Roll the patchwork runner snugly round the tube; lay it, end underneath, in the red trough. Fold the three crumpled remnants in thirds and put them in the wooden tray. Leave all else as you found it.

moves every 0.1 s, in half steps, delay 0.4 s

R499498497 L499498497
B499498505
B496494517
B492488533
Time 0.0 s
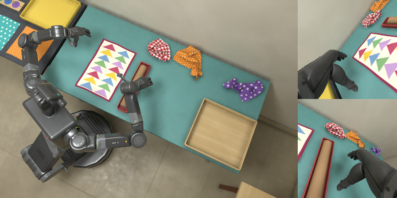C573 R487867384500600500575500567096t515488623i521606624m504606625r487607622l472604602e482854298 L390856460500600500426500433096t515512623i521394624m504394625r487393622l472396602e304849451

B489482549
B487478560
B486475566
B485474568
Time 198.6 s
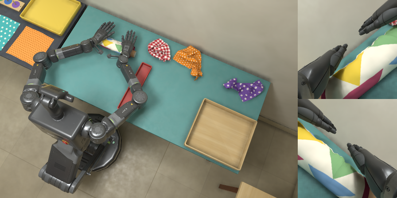C573 R462900475512586550519449584030t556604575i526644597m504653602r482645597l461621588e484862358 L424900492531586541449552431029t556396574i527357597m504347602r482355598l460378585e323868427

hold
L498498499
hold
hold
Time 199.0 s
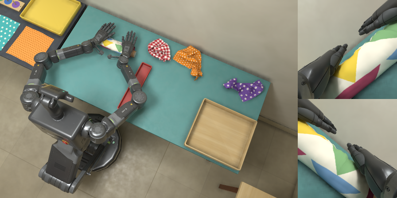C573 R462903475512586550519448584030t556604575i526644597m504653602r482645597l461621588e483863358 L425903493531586541449552431029t556396574i527357597m504347602r482355598l460378585e324869427

hold
R501498498 L501500498
R501502498 L501502498500502500500
R501504498 L499506497
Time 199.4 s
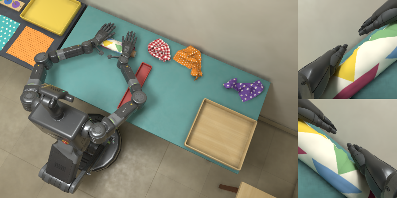C573 R462904475512586550519448583030t556604575i526644597m504653602r482645597l461621588e482864358 L425904493531586541449552431029t556396574i527357597m504347602r482355598l460378585e324869427

R499504497 L498508499
L498508499502500501500
R499502497 L501508498
hold
Lt501501500
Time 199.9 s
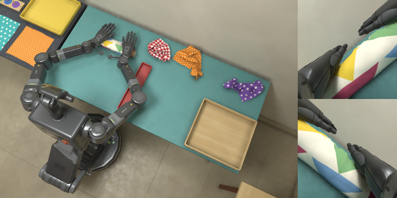C573 R462905475512586550519448584030t556604575i526644597m504653602r482645597l461621588e482864358 L425905493531586541448552432029t556396574i527357597m504347602r482355598l460378585e324869427

hold
R501500498 L499504497t500501500
Rt500501500 L499502497
R499500497
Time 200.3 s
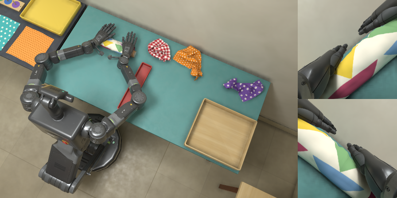C573 R462905475512586550519448583030t556604575i526644597m504653602r482645597l461621588e482865358 L425906493531586541448552432029t555396574i527357597m504347602r482355598l460378585e324870426

Lt500499501
Rt500501500 Lt501500501
Rt499501500
Rt499501500 L501502498
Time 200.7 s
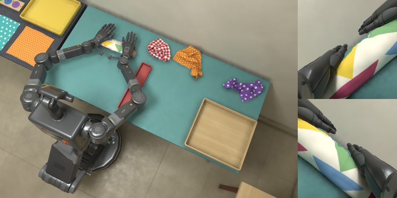C573 R462905475512586550519448584030t556604575i526644597m504653602r482645597l461621588e482865358 L425906493531586541448551432029t555396574i527357597m504347602r482355598l460378585e324870426

hold
Rt501500500 Lt499499499
R499500497t495501500 L498502495
R498500492t496501500 L496502491
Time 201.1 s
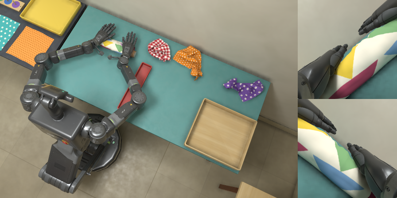C573 R462906475512586550519449584029t556604574i526644597m504653602r482645597l461621588e482865358 L425906493531586541448551432030t556396575i527357597m504347602r482355598l460378585e324870426

R495500488t500499500 L493502487
R492500485t503499500 L492502485
R492500482t504499500 L492502482
R490500481 L492502482
